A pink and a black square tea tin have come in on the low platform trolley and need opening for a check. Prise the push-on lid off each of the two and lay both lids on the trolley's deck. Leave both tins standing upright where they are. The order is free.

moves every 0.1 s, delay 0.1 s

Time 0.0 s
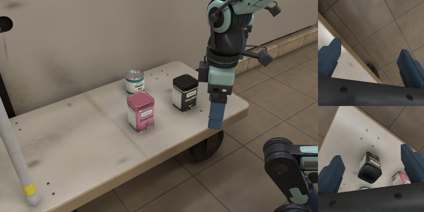C536 R567607470500600500484500401094e607491441 L536605386500600500484500401094e573499342

hold
R500503500 L500503500
R500509500e498508500 L499509500e499508501
R500517500e497515500 L499516500e499514502
R500520500e496518500 L500520500e499517503
R500517500e497515500 L501517500e500514503
R500510500 L501510500
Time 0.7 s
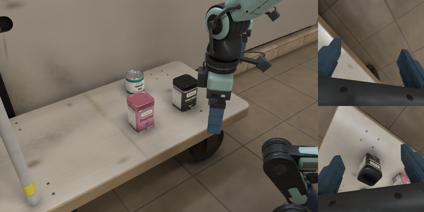C536 R567611470500600500484500401094e606495441 L536609386500600500484500401094e573503343

hold
L500502500
hold
hold
R493502502500504501500 L494511507501507503500
R486504503501508502500 L489521515502513507500
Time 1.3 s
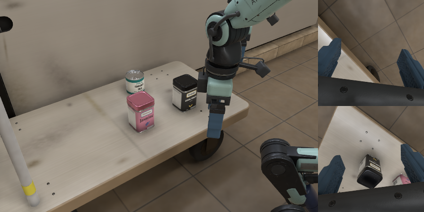C536 R567613470500600500484500401094e605497441 L536612386500600500484500401094e573505343

R480505505501512503500 L485530522502519510500
R477506505501513504500 L483533525503521512500
R476507505501513505500 L483533527504522512500
R476508506502513505500 L484534529506521512500
R475509506502513505500 L485533530507521512500
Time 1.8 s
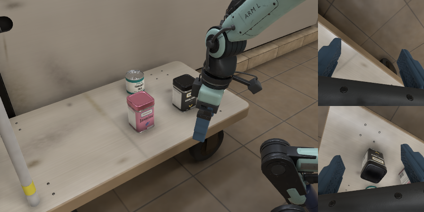C536 R560615471496600501471500404094e602500442 L531622394489599504463500407094e571512349

R475509506502513505500 L487533532507521512500
R475510507502513505500 L489533533508521513500
R475511507502513505500 L491533535509520512500
R474512508502513505500 L494532538510519512500
R474513508503513504500 L496531540511519512500
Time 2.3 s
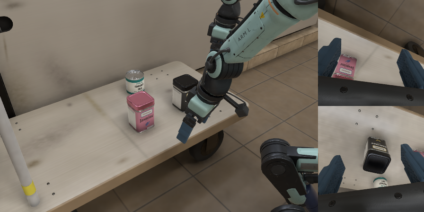C536 R550619474490599505454500411094e597505442 L525635406476595519438500421094e570523357

R474514509503513504500 L500530543513518513500
R474515508503513504500 L503529546514518513500
R475516509503513504500 L508528550515516512500
R476517509503513504500 L513527553516515512500
R477517509503513504500 L519524557518513512500
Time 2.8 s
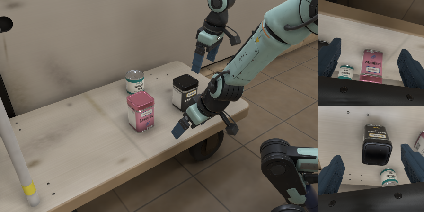C536 R540624477486598511439500420094e590512441 L525647423468586541421500439094e573536366

R479517509504514504500 L523522560519510513500
R481517509504514504500 L527518562520506513500
R484517508504514503500 L529515561521501513500
R487517508503513503500 L525511555520496513500
R490515507503512503500 L519507545518491512500
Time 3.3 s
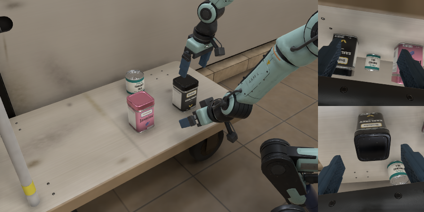C536 R532631481484597518426500433094e582520439 L534656446463567564414500449094e587554380

R494511505502509502500 L511504530512491509500
L506501516507494505500
hold
hold
hold
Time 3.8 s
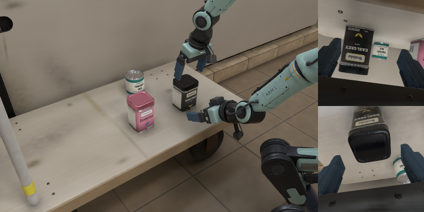C536 R530635483484596522418500442094e579524437 L539658458451552570418500442094e600568385

hold
R498515503
R496528506
R495536507
R496532507
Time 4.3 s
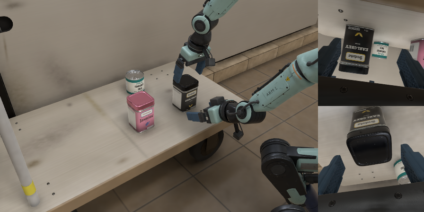C536 R529640484484596522418500442094e578527437 L539658458450552570418500442094e600568385

R497521504
R499511502
hold
R500501500500500500460
R500500500500500500460
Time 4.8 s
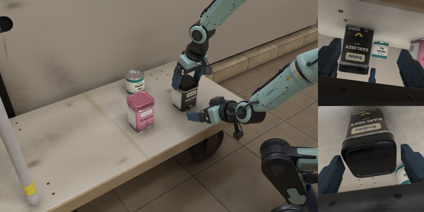C536 R528647485484596522418500442092e577536439 L539658458450552570418500442094e600568385

R500500500500500500460
R500500500500500500490
R500500500500500500490
R500500500500500500490
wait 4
R500498498
R500496495 L499501501
R500496486 L497501504
R500496477 L495502507501500501500
R501498468 L492503511502500501500
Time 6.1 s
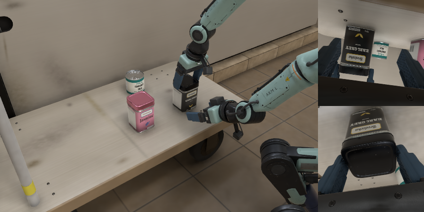C536 R528646484484596522418500442081e576534438 L539658458450552570418500442094e600568385

R504498465 L489504514502499502500
R507499467 L487504517503499502500
R510500472 L487505518
R510502480 L490504515502500501500
R507504487 L493503511502500501500
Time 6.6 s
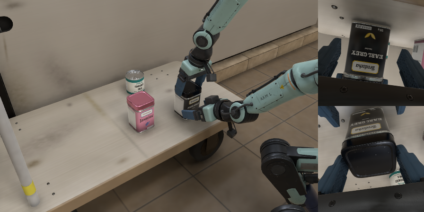C536 R530646472484596522418500442081e574529431 L535660463449549571419500442094e598577382

L496502506
L498501503
R501501499
L500500501500500500460
L500500500500500500460
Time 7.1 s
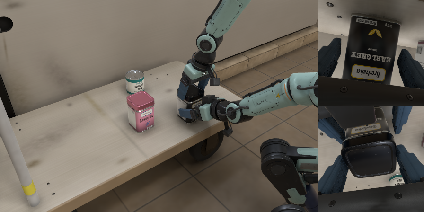C536 R531647468484596522418500442081e573528429 L533660466448547572419500442094e597584378

L500500500500500500460
L500500500500500500490
L500500500500500500490
L500500500500500500490
hold
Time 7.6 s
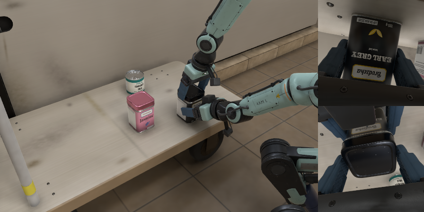C536 R532647468484596522418500442081e573528429 L533660466448547572419500442073e597584378

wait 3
R500498500499500502500
R500495500497500504500
R500490500498500503500
R500485500500500501500
R499477500502500498500
R500471500502500497500
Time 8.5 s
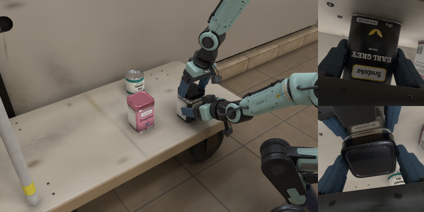C536 R532644468482596520419497442081e575525431 L533660466449547572419500442073e597584378

R500477500
R500486500
hold
hold
hold
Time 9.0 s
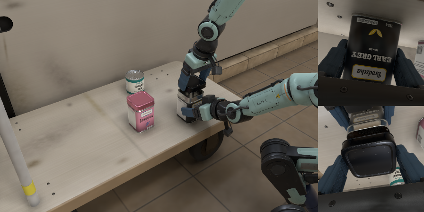C536 R532637468484596522418500442081e576520428 L533660466449547572419500442073e597584378

hold
R511496512 L500500500500500500521
R522493524
R534488540
R538487549 L500500498
R537491552 L506499490497501499500
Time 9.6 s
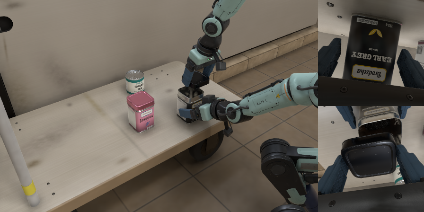C536 R537635474484596522418500442081e580518432 L533660466449547572419500442094e597584378

R534499552 L513499480494503497500
R530512547 L516497469492506495500e500445518
R526530543 L512494458491510494500e487440509
R521548534 L500492451493512494500e474448498
R514561524 L482491448497510496500
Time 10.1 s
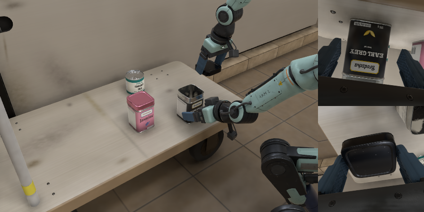C536 R550636493484596522419500442081e589520447 L536660458453554570416499445094e597570383

R509568513 L465493449501506499500
R504569505 L452495451504501502500
R502563500 L445497454506496503500
R500551498 L441498457507493504500
R500536498 L442500461508491504500
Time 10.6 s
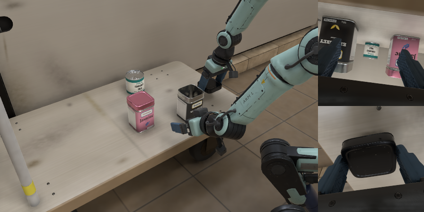C536 R553661499484596522418500442081e589541455 L524657439459554574412500452094e583562377

R500523498 L446503468507491504500
R500514499 L457505476505492503500
L473503486
L487502493
L495500498500499501500
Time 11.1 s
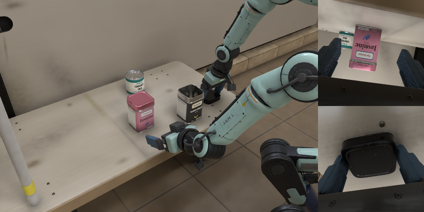C536 R553671499484596522418500442081e588551456 L504658427449546573418501443094e574569367

Le503502502
hold
hold
hold
hold
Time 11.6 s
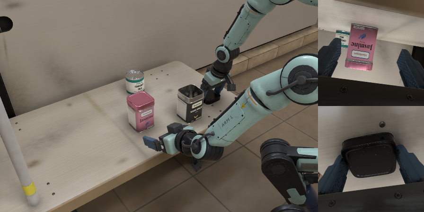C536 R553671499484596522418500442081e588551455 L503658427448545572419500442094e574570367

R500501500500500500514
hold
hold
hold
R501493501501500500500
R502478502502501501500
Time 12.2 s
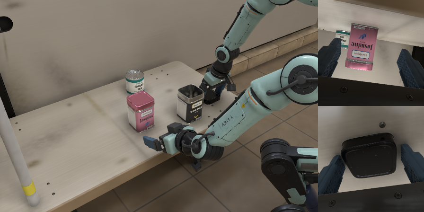C536 R553671499484596522418500442094e588551455 L503658427448545572419500442094e574570368

R503459502502503502500
R504444501501505501500
R503435496499507499500
R501432489496507497500
R494434478494506496500
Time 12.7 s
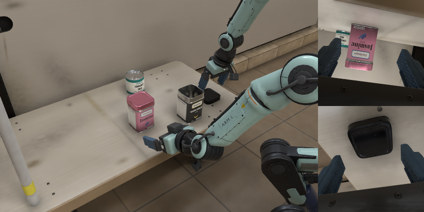C536 R555657499484596524416500446094e588537454 L503658427448545572419500442094e574570367

R487441467493504496500
R478452457494501496500
R471464449495497497500
R465477444498494498500
R461489443500492500500
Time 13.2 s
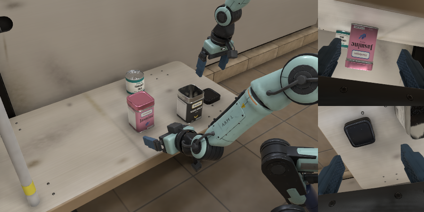C536 R549635487489598518414500449094e587518443 L503658427448545572419500442094e574570367

R461501447503493501500
R465510459505495504500
R473513472506497504500
R483511485
R491506493503499502500
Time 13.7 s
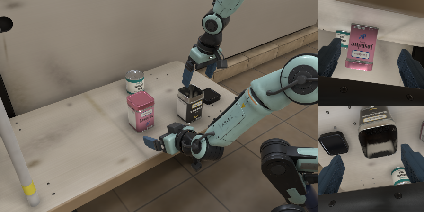C536 R535634468486597520418500442094e579517429 L503658427448545572419500442094e574570368

hold
hold
hold
R499511502
R498522504
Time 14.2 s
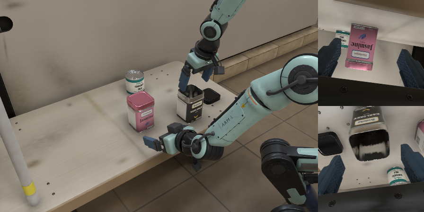C536 R533635466484596523419500442094e577518426 L503658427448545572419500442094e574570367

R497531505
R496532505
R497527505
R497521504
R498514503
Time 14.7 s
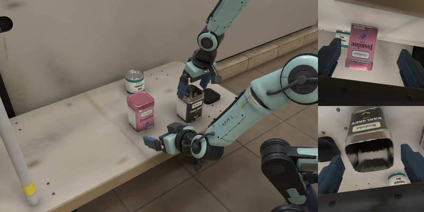C536 R532645468484596523419500442094e574527429 L503658427448546572419500442094e574570368

hold
hold
R500500500500500500460
R500500500500500500460
R500500500500500500460
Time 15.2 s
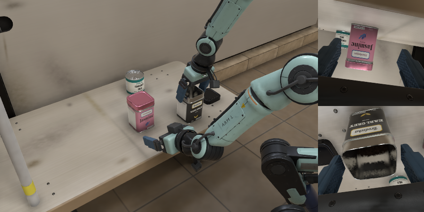C536 R531649469484596523419500442090e573530430 L503658427448545572419500442094e574570368

R500500500500500500490
R500500500500500500490
R500500500500500500490
hold
hold
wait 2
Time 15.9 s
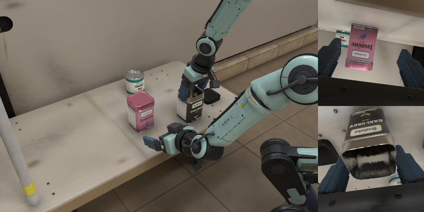C536 R531649469484596523419500442073e573530429 L503658427448545572419500442094e574570368

R500498502
R499496505
R498495512
R496496519
R494498527
R493499533
R493499534
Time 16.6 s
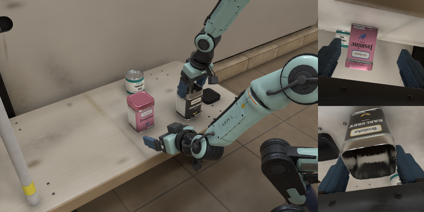C536 R530648473484596522419500442073e574531433 L503658427448545572419500442094e574570368

R494500531
R495502523
R497504514
R498503507
R499502503
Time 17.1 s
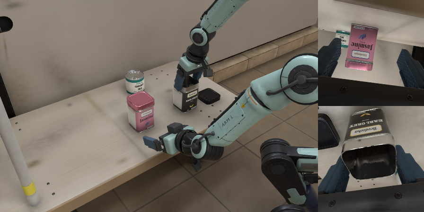C536 R528648484484596522419500442073e576536439 L503658427448546572419500442094e574570368

hold
hold
hold
R500500500500500500521
hold
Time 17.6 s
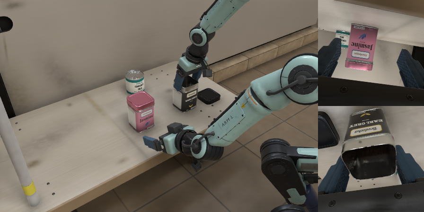C536 R528649485484596522419500442075e576537439 L503658427448545572419500442094e574570368

hold
hold
R499492499
R497478498499499499500
R487466491499498499500
R474463481499497500500
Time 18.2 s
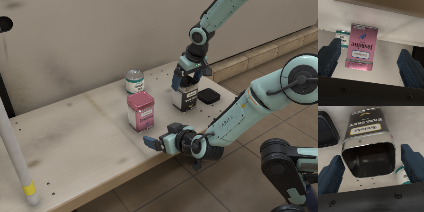C536 R528647485484596522419500442094e577536439 L503658427448546572419500442094e574570368

R460469469501496501500
R452477461502497502500
R448484455504498503500
R446489453505500504500
R446492452506501505500
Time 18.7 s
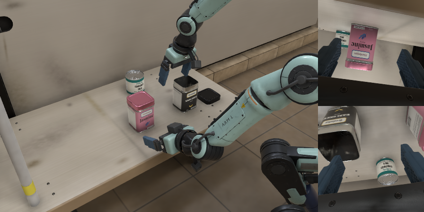C536 R514635474482596523421500438094e573531430 L503658427448545572419500442094e574570368

R446495453507502505500
R450499458507502505500
R457504466507503505500
R468506477505503504500
R481505487
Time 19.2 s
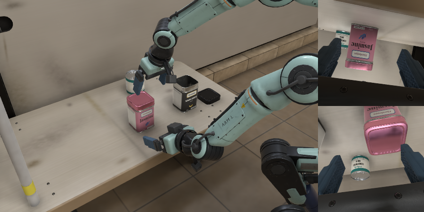C536 R494634457477592531420500440094e565539414 L503658427448546572419500442094e574570368

R491503494
R497501498501500501500
hold
hold
hold
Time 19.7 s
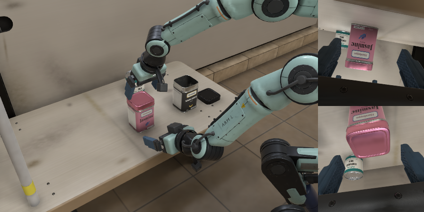C536 R489635454475591534419500442094e564545410 L503658427448545572419500442094e574570367

R499514502
R497527504
R497535506
R497531506
R497520504
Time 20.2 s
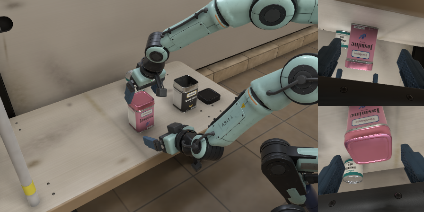C536 R488641455476591534419500442094e564551412 L503658427448546572419500442094e574570368

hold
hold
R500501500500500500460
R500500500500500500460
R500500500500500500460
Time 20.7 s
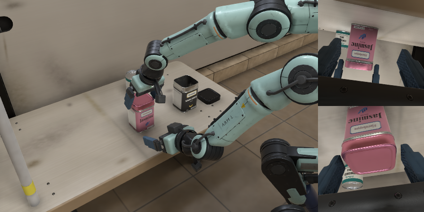C536 R487646456475591534419500442083e564558413 L503658427448545572419500442094e574570368

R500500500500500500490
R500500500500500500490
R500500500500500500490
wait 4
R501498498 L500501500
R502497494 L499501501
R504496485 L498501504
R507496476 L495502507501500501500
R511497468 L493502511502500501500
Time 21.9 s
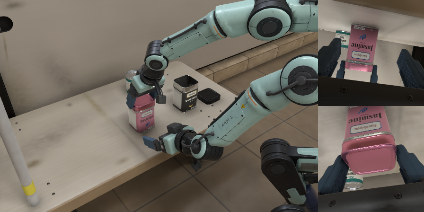C536 R488646454475591534419500442081e564555412 L503658427448545572419500442094e574571367

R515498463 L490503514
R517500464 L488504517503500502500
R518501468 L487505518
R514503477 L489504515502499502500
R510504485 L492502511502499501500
